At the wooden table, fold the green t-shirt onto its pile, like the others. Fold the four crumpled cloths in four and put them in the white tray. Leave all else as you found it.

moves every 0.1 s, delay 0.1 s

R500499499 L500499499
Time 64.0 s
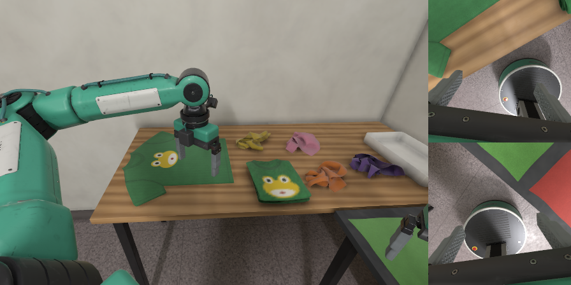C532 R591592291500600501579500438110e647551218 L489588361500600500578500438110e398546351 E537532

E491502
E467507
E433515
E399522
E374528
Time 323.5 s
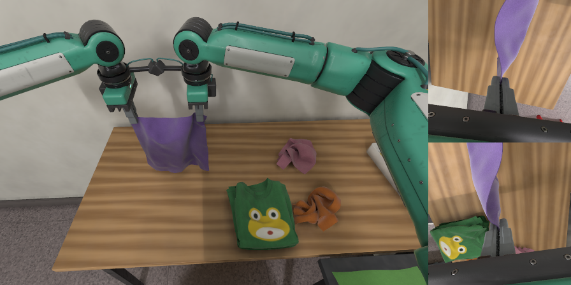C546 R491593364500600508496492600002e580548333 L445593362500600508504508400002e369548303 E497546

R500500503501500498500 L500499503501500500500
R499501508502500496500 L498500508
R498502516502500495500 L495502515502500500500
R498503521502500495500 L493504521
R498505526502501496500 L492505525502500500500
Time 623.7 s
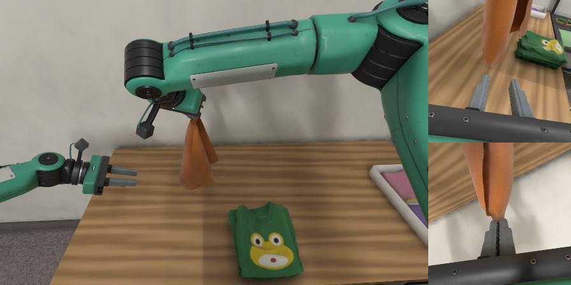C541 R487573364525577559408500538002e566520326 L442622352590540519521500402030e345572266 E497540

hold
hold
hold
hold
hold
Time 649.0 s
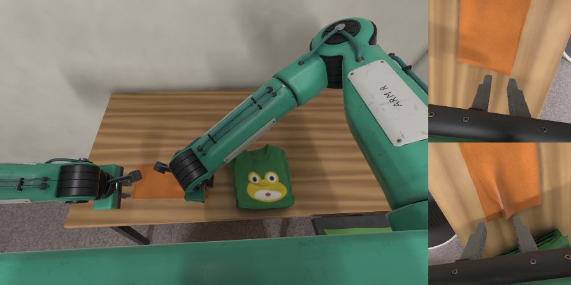C555 R490648315504597524516476596041e563554338 L433648313510595529504529404025e345561271 E497554

R498487502497518505504 L488482509496503490500e489485470
R497487503497517505500 L487481511496503490500e489487470
R497488504497517505500 L487481511496502490500
R497490504497517504500 L489484511496502490500
R496492504497517504505 L490485511496502490503
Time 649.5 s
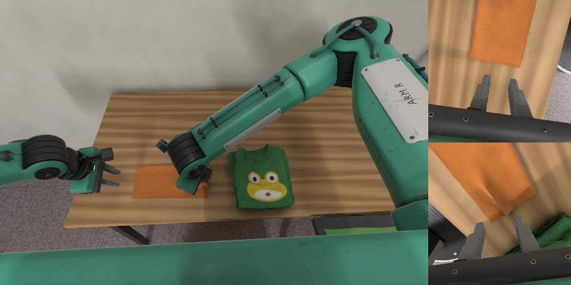C555 R488641317502598518547483587045e568554338 L427639319528594521504521402027e340555256 E497554

R496494503498517505500 L490485512497501490500
R495496503498517505500 L490485512498499489500
R493498504498518503500 L490485514498498488500
R490500505497518502504 L490486516498497488500
R486502505497518501500 L490486518499497488500
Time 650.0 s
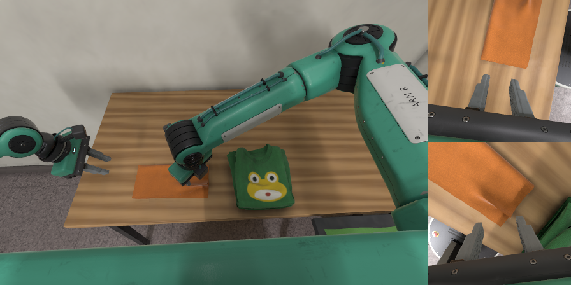C555 R485639320501599513573491568054e569558338 L421632326546587516508514401030e338555249 E497554

R483502506497518501500 L490486519499498487500
R481503506497517501500e484509500 L490487519498498487500
R479503507497517502504e484507500 L490487519498497488500
R479504507498518502500 L492488518499497488500
R480503506498518501500 L493489516499498488500e501500507
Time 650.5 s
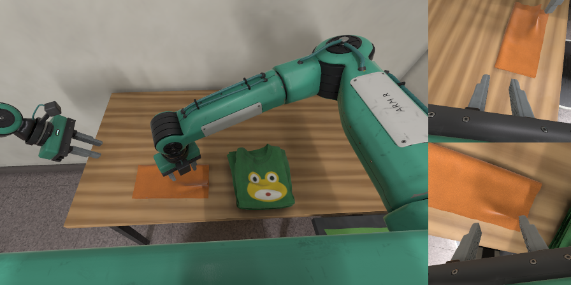C555 R475641323501600507591496541058e561561338 L415624336564575516515508401030e339555249 E497554

R482503505497518501500 L494490514499498488500e501498509
R484503505497517502504 L495492512499498488500
R489502504498518502500 L497495508498497488500
R493500502498517501500 L498496505498497489500
R497500500498510501500 L499497501499498493500
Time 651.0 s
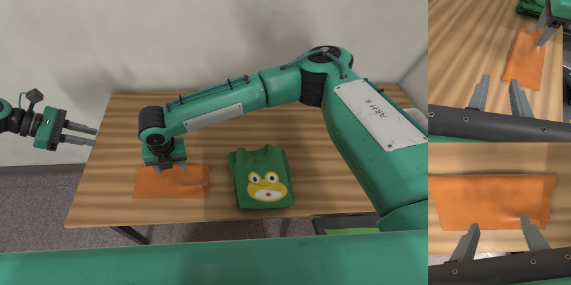C555 R467643326501600501600499510062e556567337 L413621343578560517520501402030e339556251 E497554

hold
R501499499
R501499499501500500500
hold
L501499499
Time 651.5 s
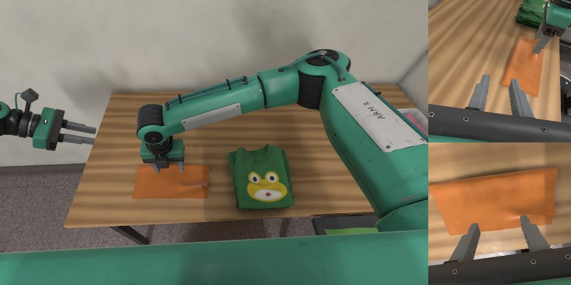C555 R466643327500600500600500504062e556567337 L412621343580557517521500402030e339557251 E497554

hold
hold
L502499499
hold
R501499499
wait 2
R504500498500500500490
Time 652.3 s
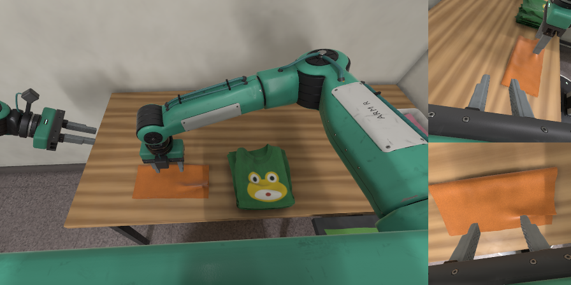C555 R466643326500600500600500504062e556567337 L412621343580557517521500402030e339557251 E497554

R507502497500500500479
R511504496
R515506494500500500490
R518509493
R521510493500500500490
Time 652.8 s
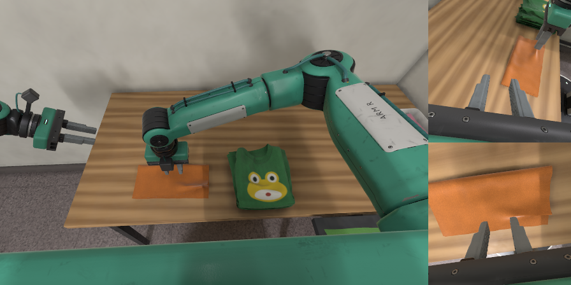C555 R471645325500600500600500504031e561568337 L412621343580557517521500402030e339557251 E497554

R522511492
R521511492500500500489
R519512492
R517511492500500500490e512504499
R513510493e508503499
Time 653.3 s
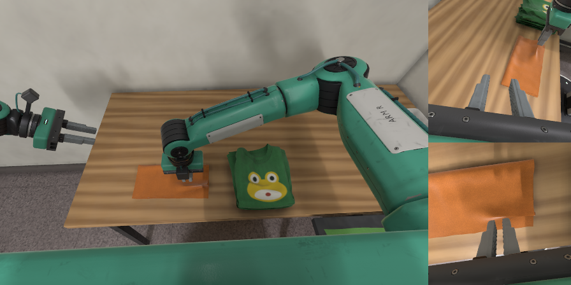C555 R481652321500600500600500504000e569571336 L412621343580557517521500402030e339557251 E497554

R509509494
R505509495
R502508497
R501507498
R501507497
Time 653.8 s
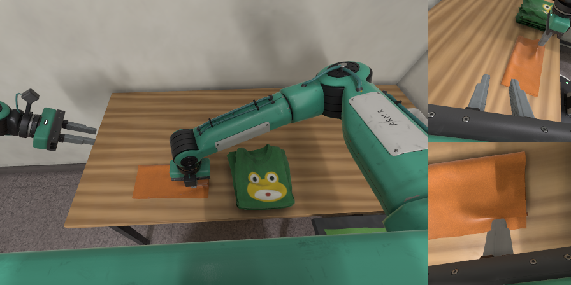C555 R484657319500600500600500504000e570574336 L412621343580557517521500402030e339557251 E497554

R501507497
R501506497
R501505497
R501505496
R501504496
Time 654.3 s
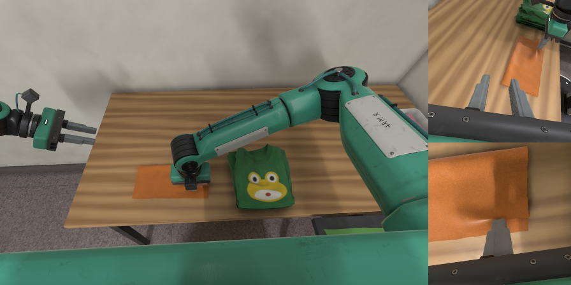C555 R484661318501600500600499504000e570577335 L412621343580557517521500402030e339557251 E497554

R501504495
R501503495
R501503495
R501502495
R501502495
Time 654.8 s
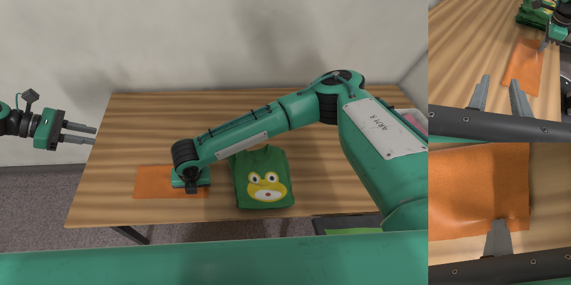C555 R484663316500600500600500504000e569578335 L412621343580557517521500402030e339557251 E497554

R501501496
R501500496
hold
hold
hold
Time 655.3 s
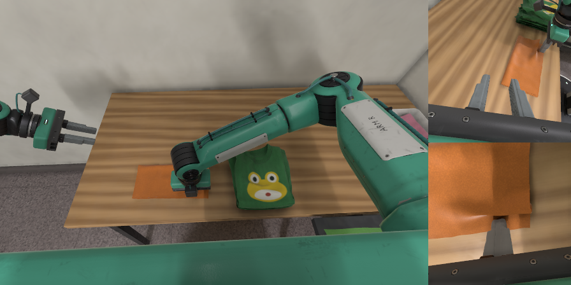C555 R484663314500600500600500504000e569579335 L412621343580557517521500402030e339557251 E497554

R501498499500499500500
R501496499500498500500
R501493499500497500500
R501491498500497500500
R501489498500497500500e499492502
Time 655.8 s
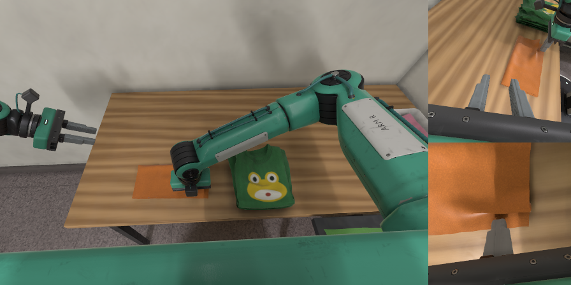C555 R484661314501600500600499508000e569577335 L412621343580557517521500402030e339557251 E497554

R501489498500497500500e500489503
R501490499500497500500
R501492499500496500500
R502494499500491500500
R502495500500485500500
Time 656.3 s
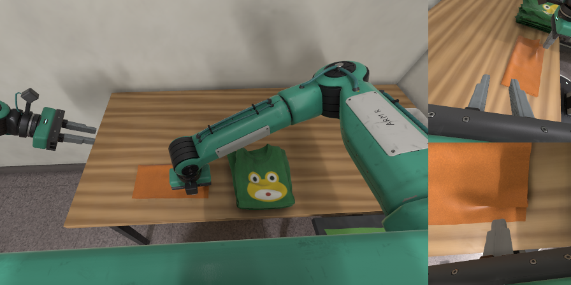C555 R484656314501600500599499517000e569573336 L412621343580557517521500402030e339557251 E497554

R502496501500482500500
R502496501500481501510
R502497501500481501506
R502497502500482500500
R503497502500482500500
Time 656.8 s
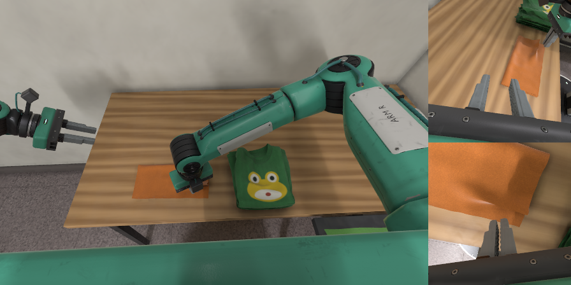C555 R485655315500600500588500548002e570570336 L412621343580557517521500402030e339557251 E497554

R503496502500482500505e499491501
R503497503500482500500e498491501
R503497503500481500500
R503497503500481500500
R503497503500482500504
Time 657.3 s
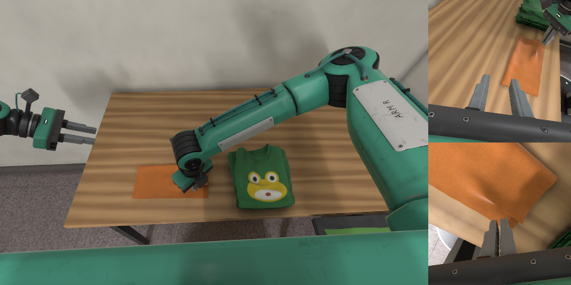C555 R486654316500600500567500575004e570565337 L412621343580557517521500402030e339557251 E497554

R503497503500482500500
R503498504500482500500
R503498504500482500500
R503498503500482500500e500492501
R503498502500482500500
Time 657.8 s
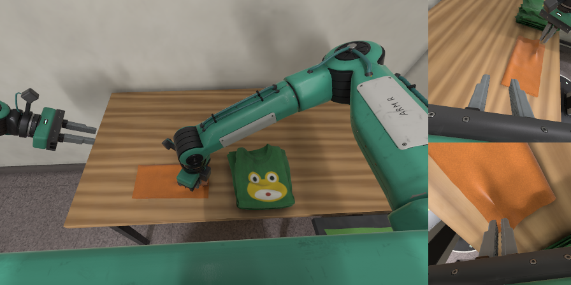C555 R487653319500600500539500592006e571562337 L412621343580557517521500402030e339557251 E497554

R502498501500482500503
R502498502500481500500
R502499501500481500500
R502499501500482500500
R501499500500483500500
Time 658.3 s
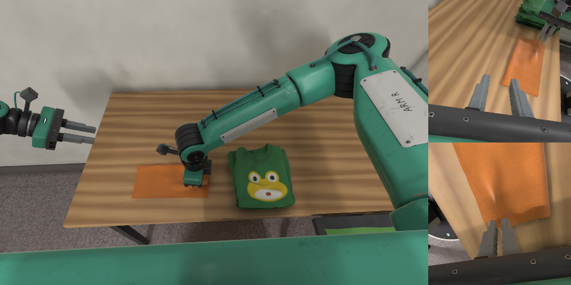C555 R488652320500600500506500600008e570559337 L412620343580557517521500402030e339557251 E497554

R501499500500489500500
hold
R501499499
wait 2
R499501499
R496503500
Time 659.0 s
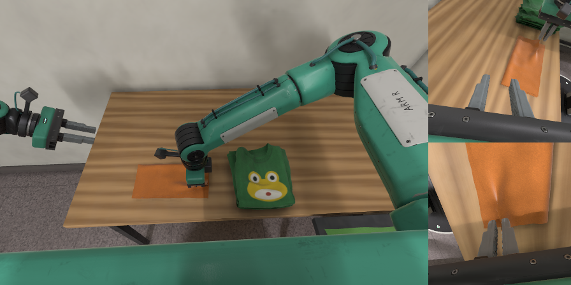C555 R487652320501600500496500600008e570559337 L412620343580557517521500402030e339557251 E497554

R494506501e490504500
R493508501e490505500
R493509500e491506500
R495509500
R498508500
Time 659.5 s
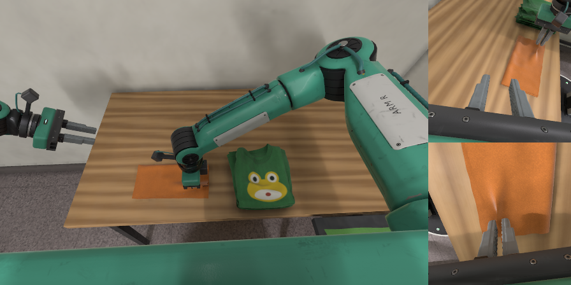C555 R484657321501600500496500600008e566563337 L412621343580557517521500402030e339557251 E497554

R500509499
R501510499
R501510499
R501510499
R500509499
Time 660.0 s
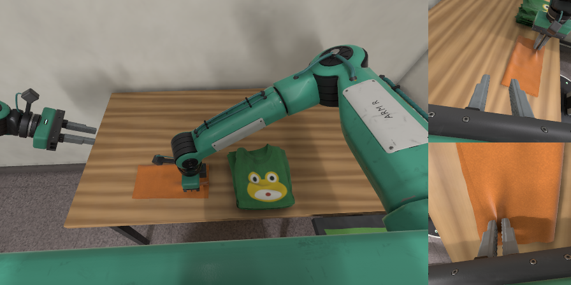C555 R484662321501600500496500600008e565566337 L412621343580557517521500402030e339557251 E497554

R501506500
R501504500
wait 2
L501499500
hold
R501502499500500500504
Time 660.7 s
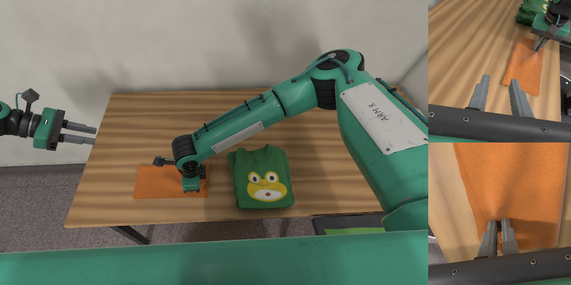C555 R483664321501600500496500600008e565568337 L412621343580557517521500402030e339557252 E497554

hold
R501502497500500500504
hold
R502502496500500500503
R502502496
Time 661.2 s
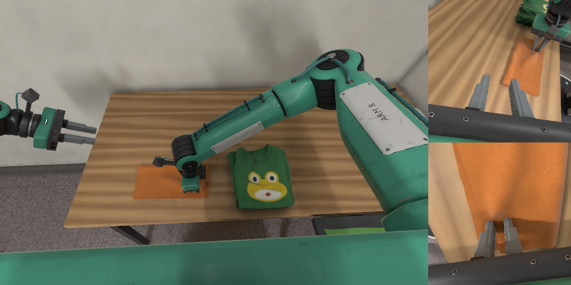C555 R483664321501600500496500600017e564568337 L412621343580557517521500402030e339557252 E497554

R502502496500500500504
R501502496
R501502496500500500503
R501502496
R502502496500500500504
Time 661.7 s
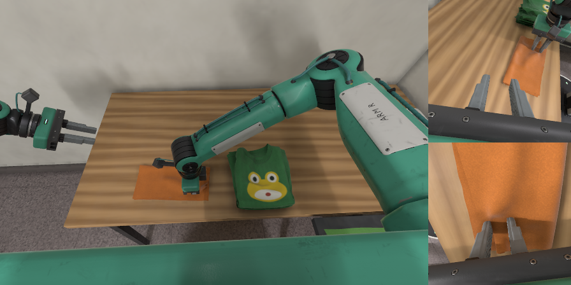C555 R483664320501600501496500600023e564568337 L412621343580557517521500402030e339557251 E497554

hold
R501502497500500500503
R501502496
R501502496500500500503
R501502496
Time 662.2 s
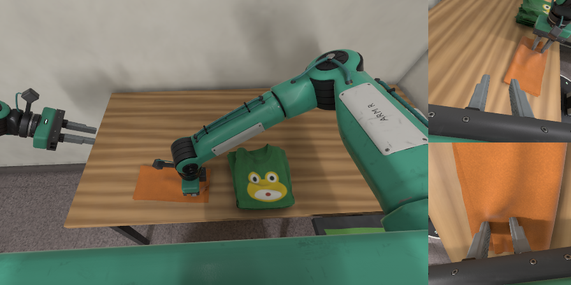C555 R484664319501600500496500600032e564568337 L412621343580557517521500402030e339557251 E497554

hold
hold
R502502498
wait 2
R501500498
R501498498
R501494499
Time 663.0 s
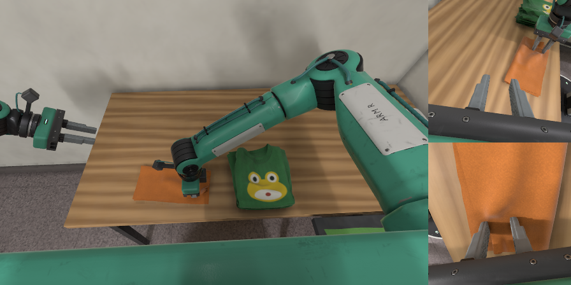C555 R484664318501600500496500600032e564568337 L412621343580557517521500402030e339557251 E497554

R501491499
R502488499
R504487498e504491501
R507486497e505489501
R509485497e508488501
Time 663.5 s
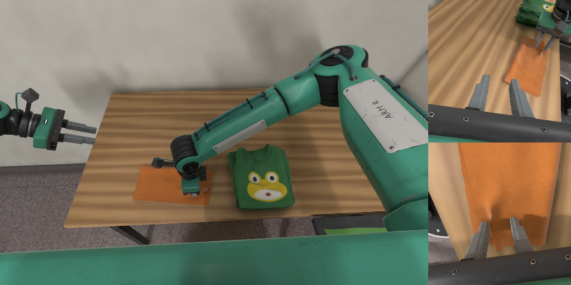C555 R485659317501600500496500600033e566564337 L412621343580557517521500402030e339557251 E497554

R509485497e509488501
R509485496
R507488497
R505492498
R503496499
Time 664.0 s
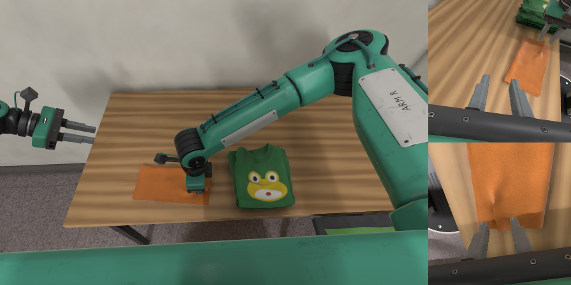C555 R488651316501600501496500600033e570558337 L412620343580557517521500402030e339557251 E497554

hold
hold
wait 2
R500501499500501501504
R498502500500502501507
R496503502500503500500
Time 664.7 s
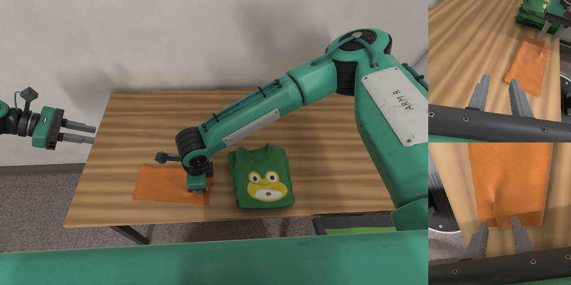C555 R488651316500600500497500600040e570558337 L412620343580557517521500402030e339557251 E497554

R493504504500503500504
R492505504500503500500
R492506504500503500503
R492507505500503500500
R493507504500503500504
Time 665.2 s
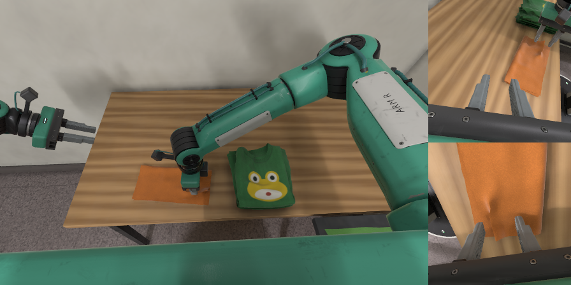C555 R484654319501600500503500600047e566561337 L412620343580557517521500402030e339557251 E497554

R495507503500503500500
R497506502
R499506502501502500500
R500506500
R501506500
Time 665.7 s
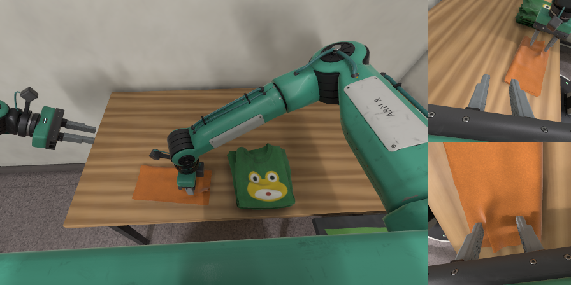C555 R482658320501600500507500600051e564564337 L412620343580557517521500402030e339557251 E497554

R501506500
R501506500
R501505500
R501505500
R501505499
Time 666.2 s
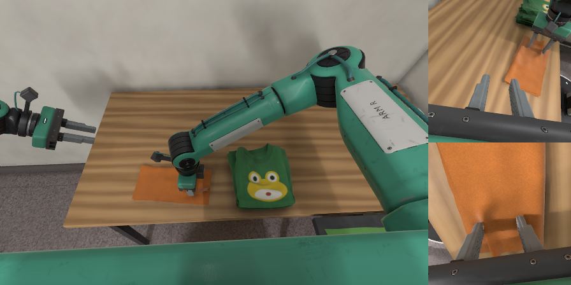C555 R482661321501600500507500600051e564567337 L412620343580557517521500402030e339557251 E497554

R501505499
R501504499
R501504499
R501503499
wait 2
R501503499500500501503
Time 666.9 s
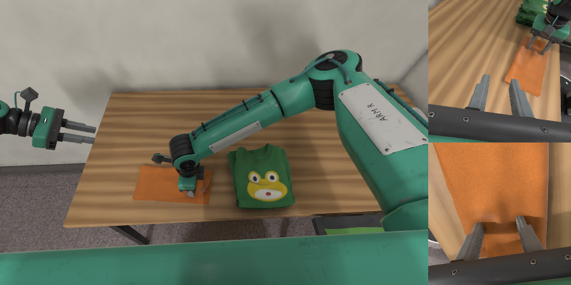C555 R482663321501600500507500600050e564568337 L412620343580557517521500402030e339557251 E497554

R501503498500500501505
R501503497
R501503496501500500504
hold
R501503496500500500503
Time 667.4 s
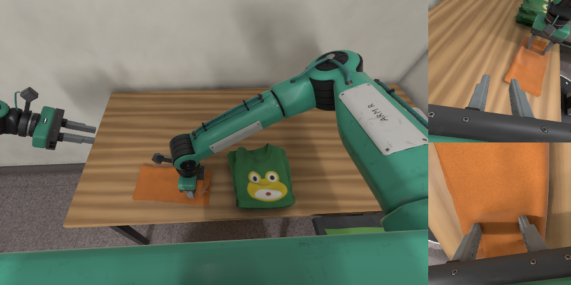C555 R482663320500600500507500600058e564568337 L412620343580557517521500402030e339557251 E497554

hold
R501503496500500500504
hold
R501503496501500500503
R501503496e497498500
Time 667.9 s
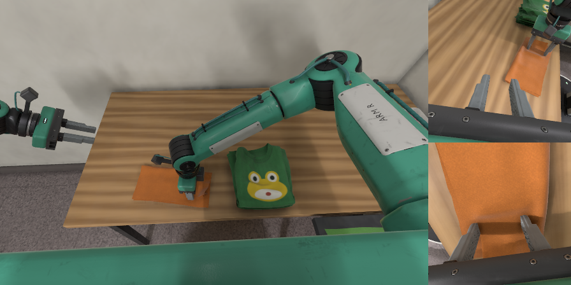C555 R482663320500600500507500600065e564568337 L412620343580557517521500402030e339557251 E497554

R501503496500500500504
R501503497
R501503496500500500503
hold
R501503496
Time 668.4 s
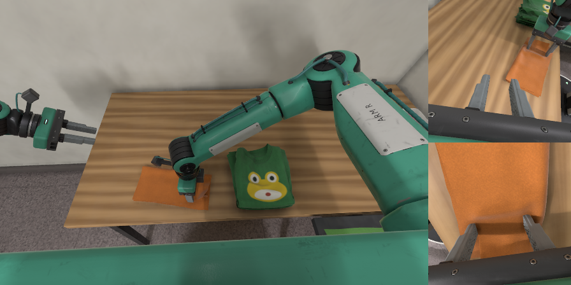C555 R482664319500600500507500600070e563568337 L412621343580557517521500402030e339557252 E497554

hold
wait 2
R502502498
R502501498
R501499498
R501497498
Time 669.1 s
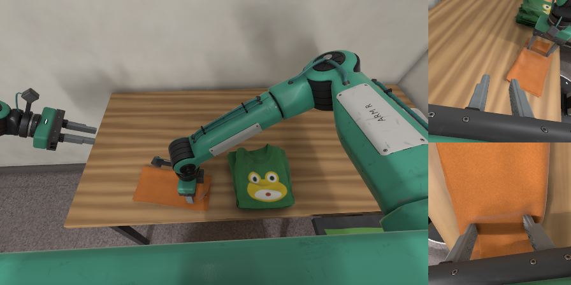C555 R482664318500600500507500600071e563568337 L412621343580557517521500402030e339557251 E497554

R501494499
R501492499
R499489499501506500500
R497486499501512500500
R495483499500515500500
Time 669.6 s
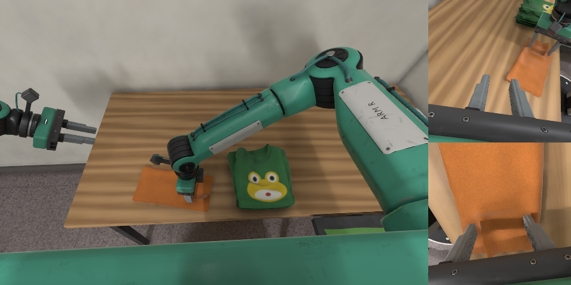C555 R481659318500600501515499599072e563566337 L412621343580557517521500402030e339557251 E497554

R493481498500515500500
R493482498500515500500
R492484498500515500497
R493488499500516500500e494497500
R494491500500517500500e494498500
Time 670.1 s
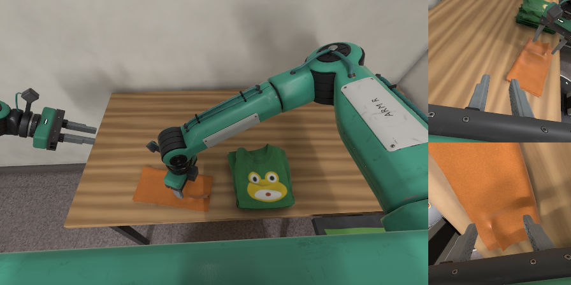C555 R477651317501600500542500591069e561564337 L412621343580557517521500402030e339557251 E497554

R494492500500518500500e495499500
R494493500500518500500e495500500
R494493500501518500500
R494494500501518500500
R493493500500517501497
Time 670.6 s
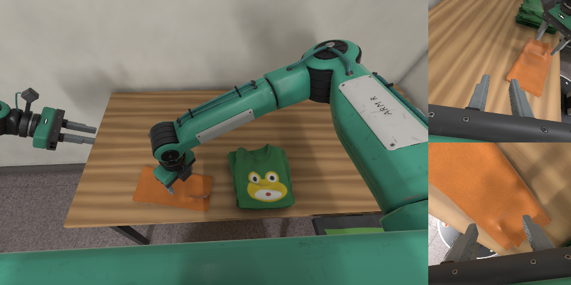C555 R474648318501600500569499572069e559563337 L412621343580557517521500402030e339557251 E497554

R493494500500517501500
R493494501500518500500
R494495501500518500500
R494495501500518500500
R494495501501518500500e495498500
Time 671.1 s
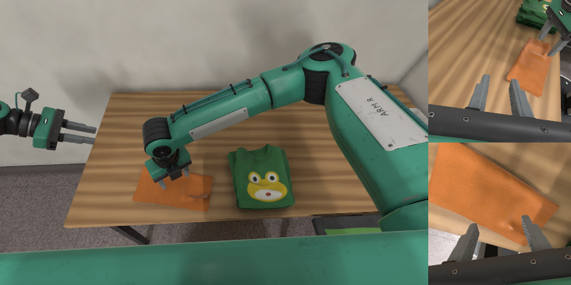C555 R470645319500600500589500546066e557564337 L412621343580557517521500402030e339557251 E497554

R494495501501518500500
R495496501500517500497
R496497501500517500500
R497497501500518500500
R497497500500518500500
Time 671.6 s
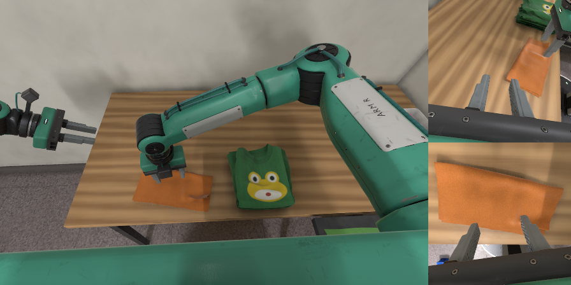C555 R467643320501600500599499515063e554565337 L412621343580557517521500402030e339557251 E497554

R498497500500518500500
R499498499501518500500e499500500
R500499499501516500500
R500499499500510500500
hold
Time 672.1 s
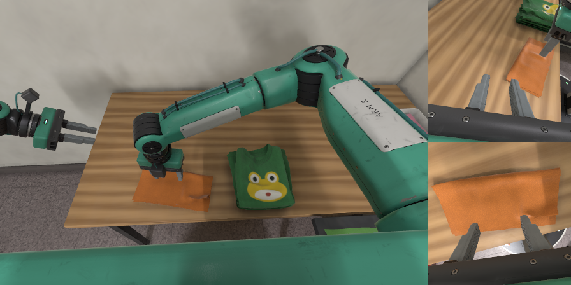C555 R466643320501600500599499487063e554565337 L412621343580557517521500402030e339557251 E497554

hold
hold
R501503499
R501507499501501501500
R501512499
R501516499500501500500
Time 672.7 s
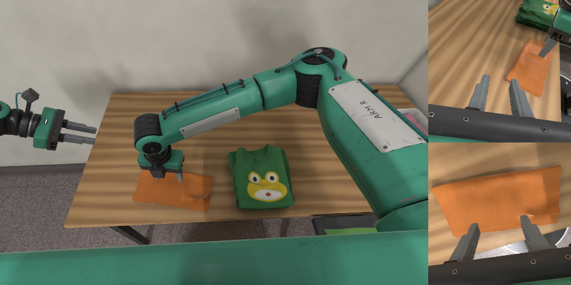C555 R466645320500600501599500486063e554567337 L412621343580557517521500402030e339557251 E497554

R501520500
R501523500
R501523499e498511498
R501521499500501500500
R501518499
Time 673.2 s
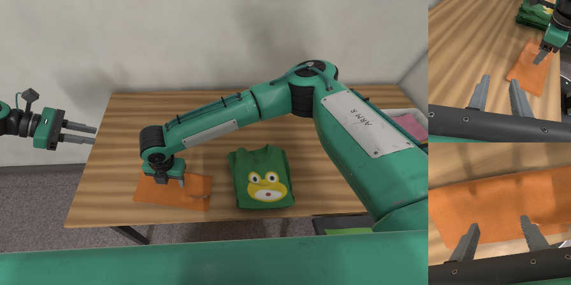C555 R466656320501600500599499485063e552574335 L412621343580557517521500402030e339557251 E497554

R501515499
R501511500
R501508500
R501506499
R501505499
